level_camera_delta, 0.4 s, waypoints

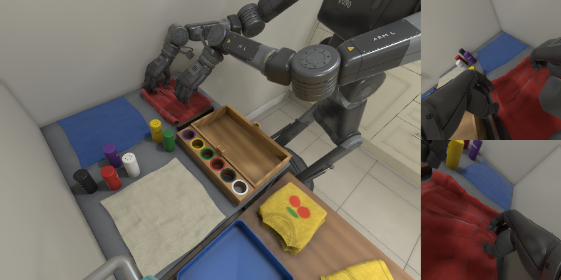R -160 593 734, -1 100 -1, -76 -1 -65, 32, tips 16 25 124, 21 71 125, 4 74 125, -13 72 122, -28 74 109. L -42 513 614, -7 99 10, 80 0 60, 32, tips 15 -24 124, 21 -71 125, 4 -70 126, -13 -71 122, -27 -73 109. Base. Camera 608, 6 78 62, 100 -8 0

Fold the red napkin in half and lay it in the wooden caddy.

R500505500500500500482t500512498i500494499m500495499r500495500l500495500 L499501500500500500501t500500500i500500500m500500500r500500500l500501500
